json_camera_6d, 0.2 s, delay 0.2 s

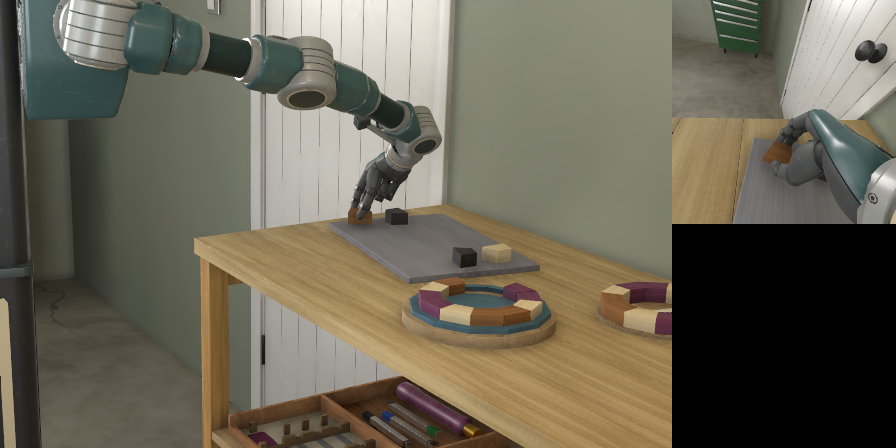R 47 -28 2174, -41 89 19, -10 -25 96, 27, tips 15 25 124, 23 67 126, 6 67 125, -10 43 56, -22 42 51. Base. Camera 565, 2 -97 -25
{"arm": {"position": [0.047, -0.028, 2.174], "rotation": [-0.908, -0.372, -0.196, -0.103, -0.255, 0.962], "gripper": 0.027, "thumb": [0.015, 0.025, 0.124], "index": [0.023, 0.067, 0.126], "middle": [0.006, 0.067, 0.125], "ring": [-0.010, 0.043, 0.056], "little": [-0.022, 0.042, 0.051]}, "base": [0.000, 0.000, 0.000]}

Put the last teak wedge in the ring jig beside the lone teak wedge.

{"arm": {"position": [0.051, -0.054, 2.158], "rotation": [-0.913, -0.390, -0.121, -0.024, -0.246, 0.969], "gripper": 0.012, "thumb": [0.017, 0.045, 0.118], "index": [0.022, 0.055, 0.122], "middle": [0.006, 0.058, 0.121], "ring": [-0.010, 0.043, 0.056], "little": [-0.021, 0.042, 0.051]}, "base": [0.000, 0.000, 0.000]}
